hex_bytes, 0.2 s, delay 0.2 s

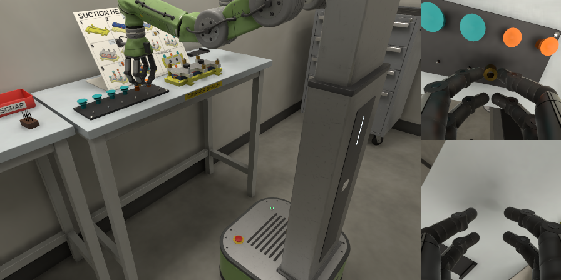R 65 304 1453, 0 100 0, -6 0 -100, 33, tips 19 -24 147, 18 25 147, -18 24 147, -18 -24 147. L -240 339 978, 0 100 0, 53 0 85, 13, tips 18 14 146, 18 -15 147, -18 -9 144, -18 9 145. Base. Camera 1258, -1 51 86, 100 2 0

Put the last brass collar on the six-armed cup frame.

800800800800800800BCB80080080080080080080080080080080080076796175380080F7FDFFF8007E57F38008267F38008227F18007DD7F1800800800
